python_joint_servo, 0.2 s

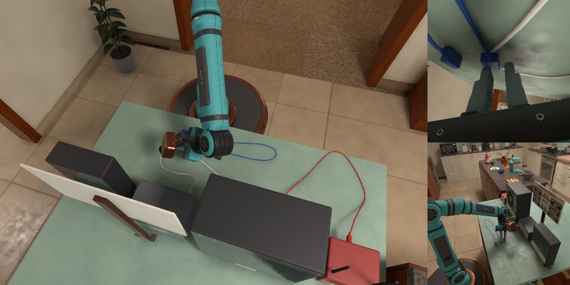R joints -22 -4 126 -35 89 109, 479 34 27, -17 -69 -70, 94 10 -33, 16. Camera 903 339 881, -47 -20 -86, -31 95 -4
arm.servo_j([-0.392, -0.073, 2.200, -0.613, 1.561, 1.911])
arm.gripper.move(0.016)

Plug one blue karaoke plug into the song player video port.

arm.servo_j([-0.412, -0.137, 2.245, -0.667, 1.434, 2.067])
